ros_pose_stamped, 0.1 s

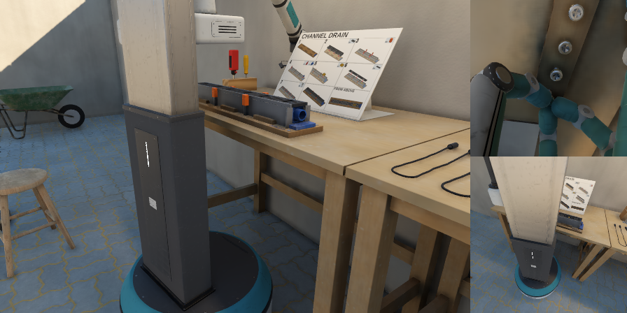R 736 102 881, 0 0 -100, 57 -82 0, 5, tips 0 -10 132, 98 -32 141, 7 8 132, -7 9 132, -97 -32 141. Base. Camera -586 -859 1100, 64 69 -34, 73 -69 -1
pose: {position: {x: 0.7357, y: 0.1018, z: 0.8805}, orientation: {x: -0.954, y: -0.299, z: 0.001, w: 0.000}}
gripper: {position: 0.0050}
thumb: {thumb_x: 0.0000, thumb_y: -0.0099, thumb_z: 0.1324}
index: {index_x: 0.0977, index_y: -0.0316, index_z: 0.1409}
middle: {middle_x: 0.0070, middle_y: 0.0080, middle_z: 0.1324}
ring: {ring_x: -0.0069, ring_y: 0.0086, ring_z: 0.1324}
little: {little_x: -0.0967, little_y: -0.0316, little_z: 0.1414}
base: {forward: 0.0000, left: 0.0000, turn_left: 0.000}

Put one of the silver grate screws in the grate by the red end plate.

pose: {position: {x: 0.7359, y: 0.1022, z: 0.8893}, orientation: {x: -0.954, y: -0.299, z: 0.001, w: 0.000}}
gripper: {position: 0.0000}
thumb: {thumb_x: 0.0000, thumb_y: -0.0050, thumb_z: 0.1284}
index: {index_x: 0.0933, index_y: -0.0298, index_z: 0.1436}
middle: {middle_x: 0.0038, middle_y: 0.0043, middle_z: 0.1287}
ring: {ring_x: -0.0030, ring_y: 0.0046, ring_z: 0.1285}
little: {little_x: -0.0916, little_y: -0.0298, little_z: 0.1438}
base: {forward: -0.0002, left: 0.0002, turn_left: 0.000}
